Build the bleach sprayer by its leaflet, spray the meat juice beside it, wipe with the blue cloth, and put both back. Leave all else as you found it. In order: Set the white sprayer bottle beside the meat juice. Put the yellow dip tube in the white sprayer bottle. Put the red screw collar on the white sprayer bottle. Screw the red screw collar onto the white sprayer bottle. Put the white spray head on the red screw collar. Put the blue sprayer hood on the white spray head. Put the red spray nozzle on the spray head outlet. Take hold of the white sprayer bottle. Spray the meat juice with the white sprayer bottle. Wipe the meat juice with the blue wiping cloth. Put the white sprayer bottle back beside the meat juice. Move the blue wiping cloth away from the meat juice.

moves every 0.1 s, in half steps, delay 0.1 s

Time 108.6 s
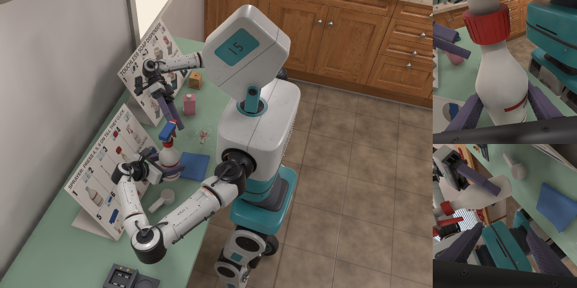C550 R473815536543538418529580553090e515792615 L472826504557552563574500433073e463778393

hold
L500498500
R501502498503500502470
R506514495513500506500
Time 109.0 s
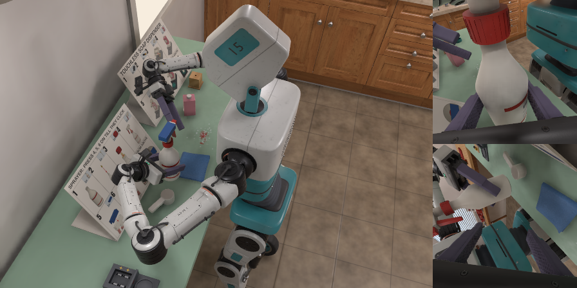C550 R473815536543539418529580553090e515792615 L473826504557552564574500433073e463778393

R513530492526502511500
R519546487542506517500
R524556483551508521500
R527562482556508525500
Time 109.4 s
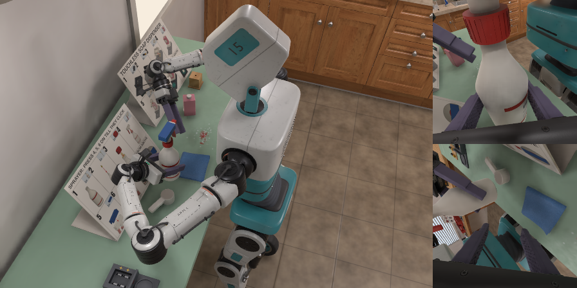C550 R476823534536561430523567570060e517789617 L473826504557552564574500433073e463778393

R525562486558506526500
R523560485558506526500
R524560483556508525500e457450467
R525556486554508524500
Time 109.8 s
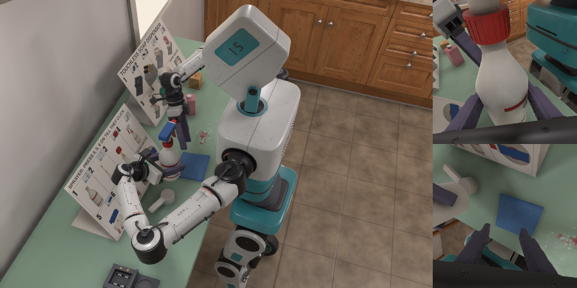C550 R482837530519591462517535592060e514780617 L473826504557552564574500433073e463778393

R524550487553508523500
R517538490541506519500
R512526494528504512500
R507514497515502506500
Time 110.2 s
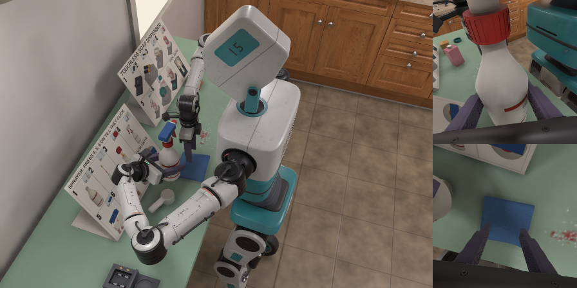C550 R486847527503600495518504598060e502771605 L473826504557552564574500433073e463778393

R503504500
hold
hold
R501518498
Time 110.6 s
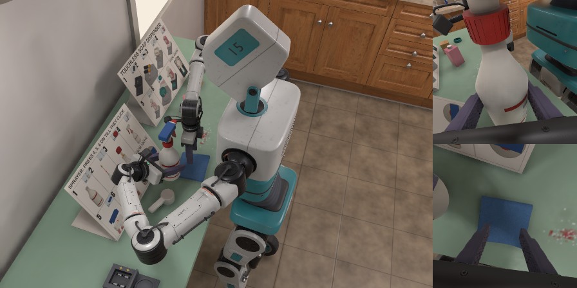C550 R487848527501600500519500598060e499770601 L473826504557552564574500433073e463778393

R501538498
R501550498
R500554500
R500548500
